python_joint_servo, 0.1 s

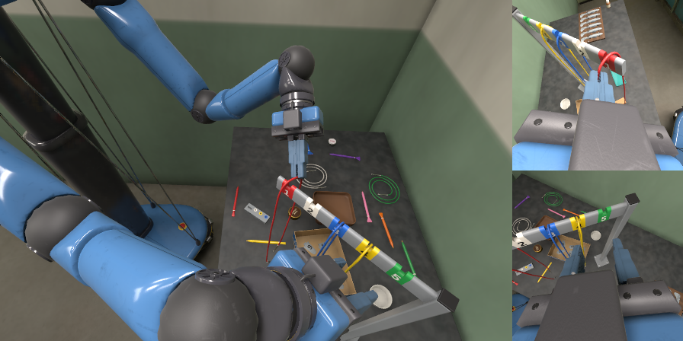R joints 1 62 62 38 -85 -57, 816 -89 542, 51 61 -61, 85 -48 22, 44. L joints 4 38 98 50 -95 -65, 675 81 498, 44 -74 -51, -89 -26 -39, 2. Torso joints 789. Base. Camera 742 -233 913, -28 53 -80, 87 49 3
right.servo_j([0.015, 1.078, 1.077, 0.666, -1.490, -0.993])
right.gripper.move(0.044)
left.servo_j([0.062, 0.658, 1.719, 0.881, -1.666, -1.134])
left.gripper.move(0.002)
torso.move(0.789)
base.move(0.000, 0.000, 0.000)

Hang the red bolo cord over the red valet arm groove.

right.servo_j([0.015, 1.078, 1.078, 0.665, -1.490, -0.993])
left.servo_j([0.064, 0.672, 1.660, 0.877, -1.637, -1.169])
left.gripper.move(0.000)
